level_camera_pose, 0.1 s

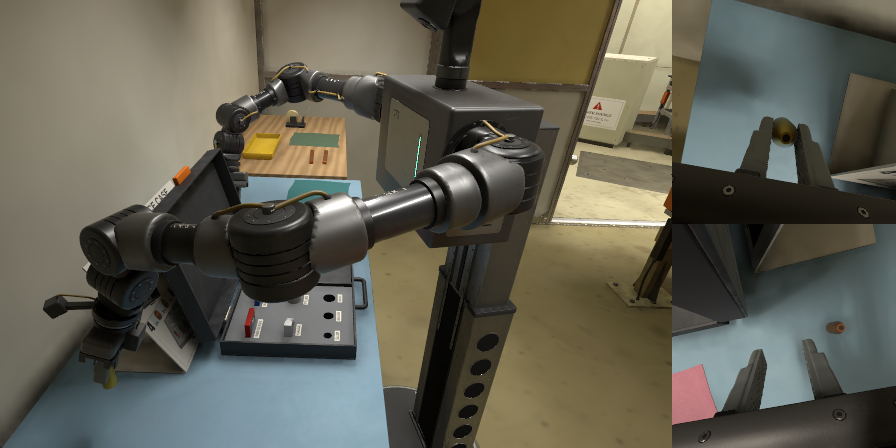R -317 582 1153, 0 94 -35, -100 1 0, 37. L -376 564 498, -34 94 0, 1 0 100, 23. Base. Camera 697, 2 47 88, 100 -3 0
R421645538500594465400501500037 L406641374466594500501500600023 B500500500

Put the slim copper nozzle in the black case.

R407647540500594466400500501037 L406641375466594500501500600000
